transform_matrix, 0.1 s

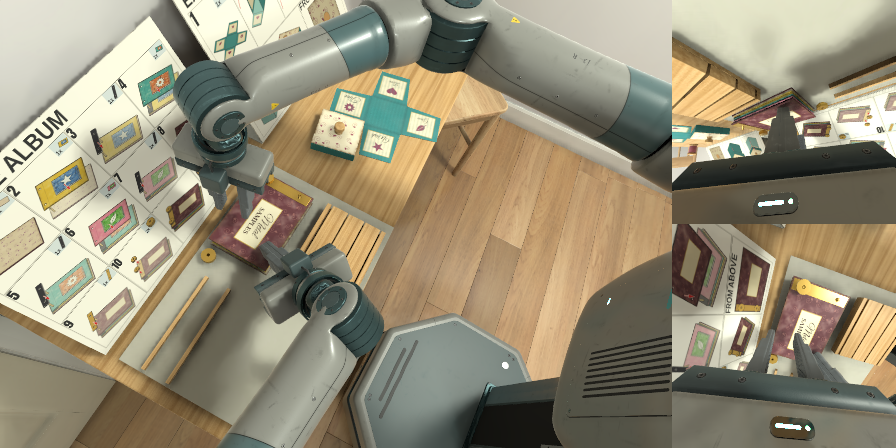R 676 35 77, 0 0 -100, -98 -20 0, 35. L 587 63 49, 65 -30 -70, 43 90 0, 0. Base. Camera 433 277 732, 11 -42 -90, -86 -50 13
right matrix: 0.203 -0.979 -0.004 0.676 -0.979 -0.203 -0.003 0.035 0.002 0.004 -1.000 0.077; gripper: 0.035
left matrix: -0.633 0.427 0.646 0.587 0.301 0.904 -0.303 0.063 -0.714 0.002 -0.700 0.049; gripper: 0.000
base: 0.000 0.000 0.000

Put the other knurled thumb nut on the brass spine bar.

right matrix: 0.224 -0.975 -0.002 0.676 -0.975 -0.224 0.003 0.093 -0.004 0.001 -1.000 0.066
left matrix: -0.640 0.427 0.639 0.586 0.303 0.904 -0.301 0.064 -0.706 0.001 -0.708 0.045
